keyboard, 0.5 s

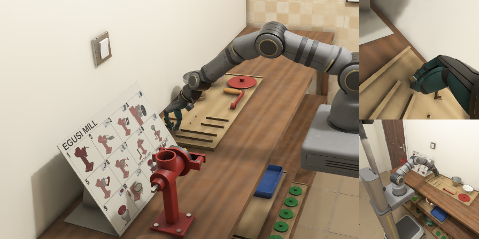R -87 876 1579, -1 100 -1, -92 0 40, 7, tips 13 29 105, 18 48 105, 3 50 105. Base. Camera 909, -4 47 88, 100 8 0

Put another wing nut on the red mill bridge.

> d16 r41 s55 k13 e7 l2 x7 thumb 0 2 -1
